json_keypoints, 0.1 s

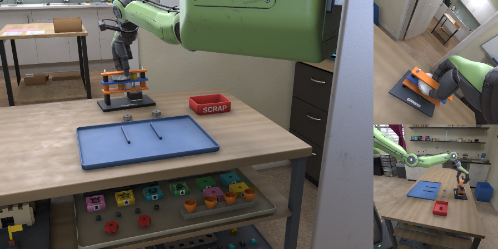R 681 -447 976, -5 -8 -100, 84 -53 0, 27, tips 14 24 124, 23 67 125, 6 65 124, -10 40 63. Base. Camera -135 445 1245, 51 -78 -36, -84 -54 -1
{"arm": {"points": [686.4, -437.3, 1095.1, 660.8, -434.3, 975.5, 700.8, -459.6, 975.6], "thumb": [14.3, 23.5, 124.2], "index": [23.1, 66.7, 124.8], "middle": [6.3, 65.0, 124.3], "ring": [-9.8, 40.3, 63.4]}, "base": [0.0, 0.0, 0.000]}

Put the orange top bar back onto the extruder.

{"arm": {"points": [687.7, -438.3, 1093.9, 669.0, -439.6, 974.4, 695.4, -456.3, 974.5], "thumb": [15.3, 32.0, 122.7], "index": [23.0, 65.4, 124.7], "middle": [6.3, 64.8, 124.0], "ring": [-9.8, 40.3, 60.5]}, "base": [-0.1, 0.0, 0.000]}
